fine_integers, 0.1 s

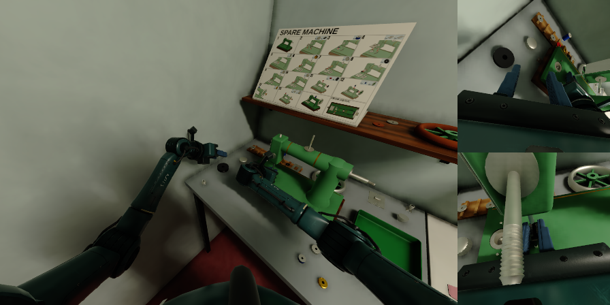R 635 -153 873, 65 -61 -46, -65 -75 7, 15. L 634 85 946, 60 -54 -59, -30 -84 46, 47. Base. Head 4 36. Camera 116 6 1345, 80 6 -59, 7 -100 0
63517,-15325,87319,22417,-7801,13198,1457,63376,8506,94633,23898,-1481,9526,4671,0,0,0,721,6332

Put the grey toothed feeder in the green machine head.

63510,-15222,87124,22439,-7812,13177,671,63379,8505,94630,23897,-1481,9525,4671,3,2,-1,722,6331
